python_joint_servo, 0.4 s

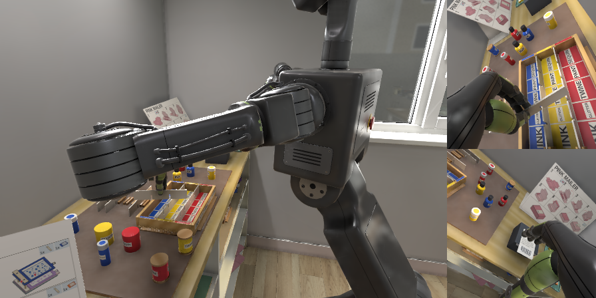R joints 52 83 -40 127 -97 68 -161, 402 -301 1050, -1 -1 -100, 92 40 -1, 96, tips 15 -12 123, 21 106 124, 4 106 125, -13 107 122, -28 104 102. L joints 74 69 -90 117 74 -41 5, 435 216 909, 2 0 -100, -69 72 -2, 0, tips 15 -41 124, 23 -53 125, 5 -53 125, -10 -43 56, -22 -41 51. Torso joints 441. Base. Camera -159 684 1301, 56 -76 -33, -80 -60 0
right.servo_j([0.911, 1.457, -0.690, 2.217, -1.697, 1.189, -2.802])
right.gripper.move(0.096)
right.move_thumb(0.015, -0.012, 0.123)
right.move_index(0.021, 0.106, 0.124)
right.move_middle(0.004, 0.106, 0.125)
right.move_ring(-0.013, 0.107, 0.122)
right.move_little(-0.028, 0.104, 0.102)
left.servo_j([1.289, 1.203, -1.574, 2.046, 1.290, -0.721, 0.084])
left.gripper.move(0.000)
left.move_thumb(0.015, -0.041, 0.124)
left.move_index(0.023, -0.053, 0.125)
left.move_middle(0.005, -0.053, 0.125)
left.move_ring(-0.010, -0.043, 0.056)
left.move_little(-0.022, -0.041, 0.051)
torso.move(0.441)
base.move(0.000, 0.000, 0.000)

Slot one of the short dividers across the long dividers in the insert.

right.servo_j([0.911, 1.455, -0.690, 2.215, -1.698, 1.190, -2.802])
left.servo_j([1.232, 1.252, -1.578, 2.025, 1.665, -0.678, -0.542])
left.move_thumb(0.016, -0.057, 0.117)
left.move_index(0.021, -0.043, 0.121)
left.move_middle(0.005, -0.045, 0.120)
left.move_ring(-0.010, -0.042, 0.056)
